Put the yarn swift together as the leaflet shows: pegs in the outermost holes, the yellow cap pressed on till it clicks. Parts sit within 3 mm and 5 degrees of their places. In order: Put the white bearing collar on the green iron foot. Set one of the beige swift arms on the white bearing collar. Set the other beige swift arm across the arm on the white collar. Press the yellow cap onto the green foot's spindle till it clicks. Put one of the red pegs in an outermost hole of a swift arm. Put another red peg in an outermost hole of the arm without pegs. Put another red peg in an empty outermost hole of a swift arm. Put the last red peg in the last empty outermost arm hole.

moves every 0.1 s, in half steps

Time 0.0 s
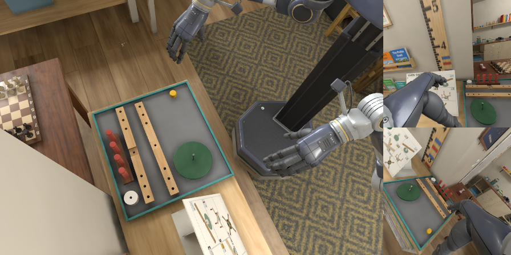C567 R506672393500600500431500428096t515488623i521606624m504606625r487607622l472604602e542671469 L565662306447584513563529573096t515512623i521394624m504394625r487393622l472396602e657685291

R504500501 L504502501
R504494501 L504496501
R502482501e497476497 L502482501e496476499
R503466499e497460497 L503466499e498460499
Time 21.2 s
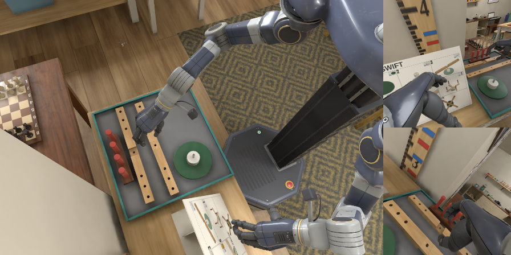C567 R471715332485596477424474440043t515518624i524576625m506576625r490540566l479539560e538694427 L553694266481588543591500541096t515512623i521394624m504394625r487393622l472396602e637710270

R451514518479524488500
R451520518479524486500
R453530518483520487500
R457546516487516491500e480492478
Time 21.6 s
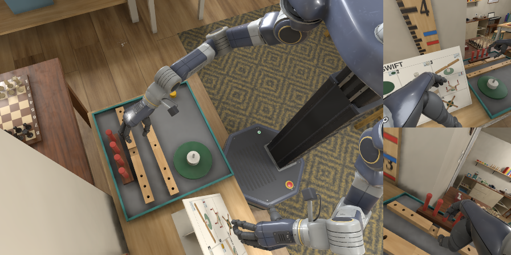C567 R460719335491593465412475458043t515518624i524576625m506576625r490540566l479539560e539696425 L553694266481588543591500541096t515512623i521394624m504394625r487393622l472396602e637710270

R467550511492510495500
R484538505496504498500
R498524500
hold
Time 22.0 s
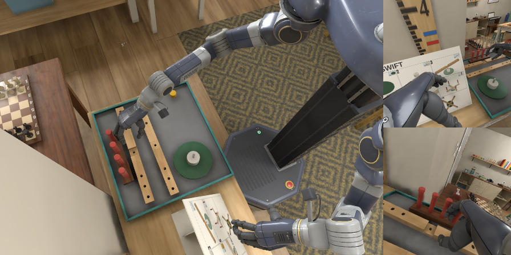C567 R454728336492592461410476464043t515518624i524576625m506576625r490540566l479539560e539697423 L553694266481588543591500541096t515512623i521394624m504394625r487393622l472396602e637710270

hold
hold
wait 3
R506500500
hold
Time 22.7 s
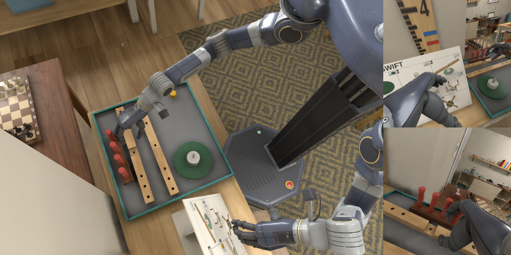C567 R454728335491592461410476464043t515518624i524576625m506576625r490540566l479539560e539697423 L553694266481588543591500541096t515512623i521394624m504394625r487393622l472396602e637710270

hold
hold
R504514500
R504528498
R504536496
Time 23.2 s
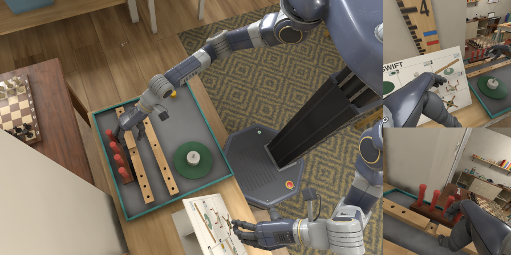C567 R454731335491592461410476463043t515518624i524576625m506576625r490540566l479539560e540697422 L553694266481588543591500541096t515512623i521394624m504394625r487393622l472396602e637710270

R504538496
R506536498
R506528500
R508516505
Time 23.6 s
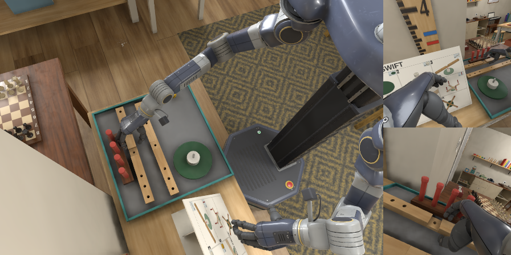C567 R454738334491592461410476463043t515518624i524576625m506576625r490540566l479539560e541699421 L553694266481588543591500541096t515512623i521394624m504394625r487393622l472396602e637710270

R513506509502500496500
R513502509505502490500
R511502507506504481500
R509504507508506477500
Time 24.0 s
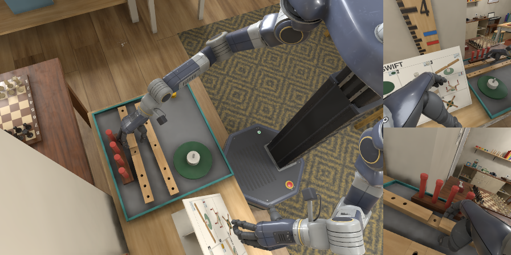C567 R456739336500594465407486465044t515518624i524576625m506577625r490540566l479539560e540698421 L553694266481588543591500541096t515512623i521394624m504394625r487393622l472396602e637710270

R507506507510506475500t500502500m499500500
R509506507508504479500t500507500i500496500m500497500r500500499l500500499e454466478
R506504505505502488500t501518497i499491499m500492498r500500497l500500497
Rt502526493i499486497m500487496l501500497
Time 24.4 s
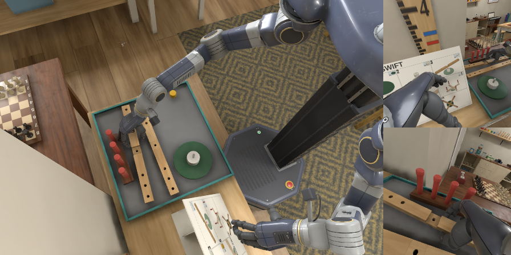C567 R456740337511595470405500467029t515528623i523572625m506572624r490540565l478539558e534694420 L553694266481588543591500541096t515512623i521394624m504394625r487393622l472396602e637710269

Rt500496501i500499500m500499500r500500501l501500501
R506500503t499490502i500502501l500500502
Rt501508499i500495500m500496500r500500501l500500501
Rt502528491i499486497m500487496r500500497l500500498
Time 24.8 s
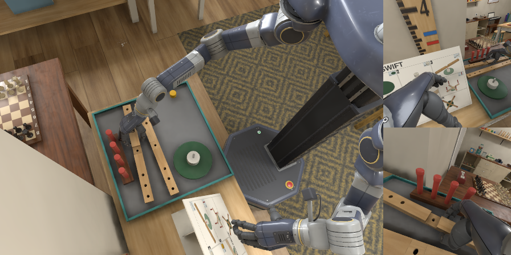C567 R457740337511595470405500467034t515523624i524572626m506572625r490540566l479539559e534694420 L553694266481588543591500541096t515512623i521394624m504394625r487393622l472396602e637710269

Rt505541483i498479494m499481493r500500497
Ri498480494r500500497l501500497
Rt504537483i497478493m499481493r500500497
Rl501501498
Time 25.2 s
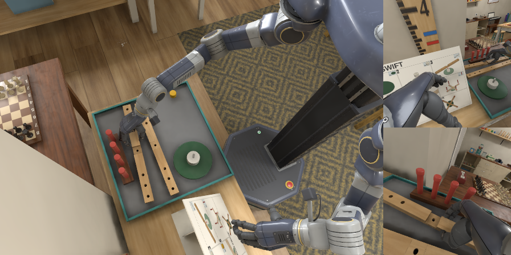C567 R457740337511595470405500467026t515529624i523570625m506570624r490540562l479539556e534694420 L553694266481588543591500541096t515512623i521394624m504394625r487393622l472396602e637710269

Rt504536483r500500497l500500498
Rr500500497l500500498
hold
Rr500501497l500501498
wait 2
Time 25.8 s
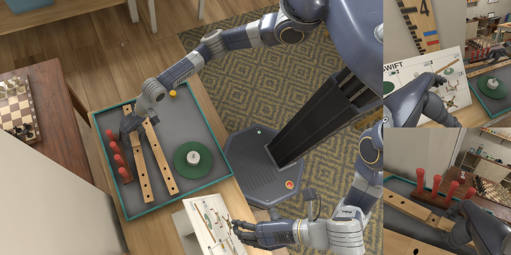C567 R457740337511595470406500467026t515529624i523570625m506570625r490541557l479540553e534694420 L553694266481588543591500541096t515512623i521394624m504394625r487393622l472396602e637710269

R504488502496500498500r499501499l500501499
R508474501492502497500
R522454500492504497500
R540440499492506499500r500502499l500501499
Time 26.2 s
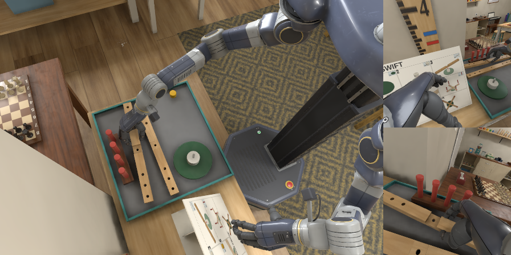C567 R458734337512593465405500469026t515529624i523570625m506570624r490541557l478541552e535694421 L553694266481588543591500541096t515512623i521394624m504394625r487393622l472396602e637710269

R560438495496516498500
R573444490500528498500e505508494
R581450487500534500500e505510484
R583454487500536500500e504512476
